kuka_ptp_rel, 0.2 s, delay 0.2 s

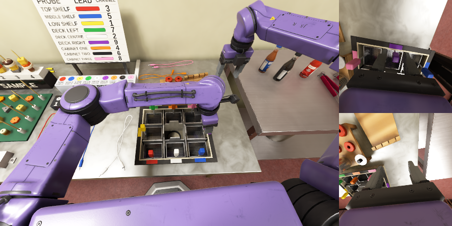R joints 128 48 53 88 83 101 3, 550 -298 217, 0 0 -100, -5 -100 0, 67. L joints 88 -5 91 88 -63 -96 -151, 363 -185 128, -2 -20 -98, -100 6 0, 46. Torso joints 700. Base. Head -6 57. Camera 120 -7 622, 54 -5 -84, -10 -100 0

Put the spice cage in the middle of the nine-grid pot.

R: PTP_REL {A1 -2.04, A2 -5.49, A3 2.67, A4 -1.06, A5 1.51, A6 -0.86, A7 4.96}
R: GRIP(78.0)
L: PTP_REL {A1 3.41, A2 2.94, A3 0.65, A4 3.20, A5 4.38, A6 -1.95, A7 3.64}
SET_torso({t1 -3.3})
